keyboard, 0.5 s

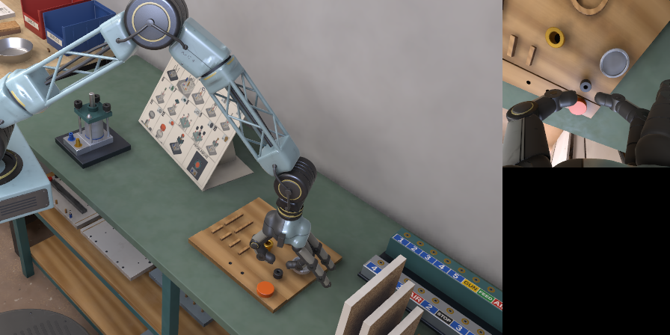R 186 1122 1056, 0 100 0, 95 0 -30, 28, tips 0 -27 158, 30 125 157, 0 24 161, -30 125 157. Camera 1187, 6 61 79, 100 -10 0

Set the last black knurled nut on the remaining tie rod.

> d1 f14 x2 middle 0 -1 -1
